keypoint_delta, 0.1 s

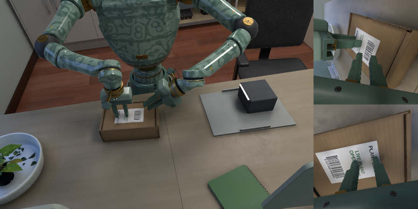R -198 676 626, 0 100 -1, -100 0 -3, 28. L -88 643 632, -83 56 -3, 56 83 2, 15. Base. Camera 1510, -6 71 70, 100 8 0

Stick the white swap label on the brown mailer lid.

R501492499502500503493499503 L535478510506506499504507499 B500500500
